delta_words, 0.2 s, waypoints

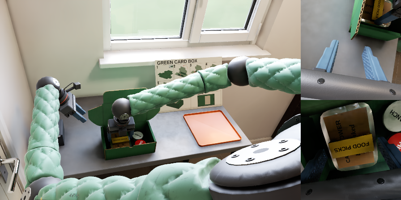R -66 858 790, -5 99 17, 96 0 27, 91. L -239 767 821, 56 82 14, 27 -2 -96, 44. Base. Camera 926, 5 62 78, 100 -9 0

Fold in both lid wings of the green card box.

R right 10 up 39 near 2 ccw 2 tipleft 1 L right 0 B500500500
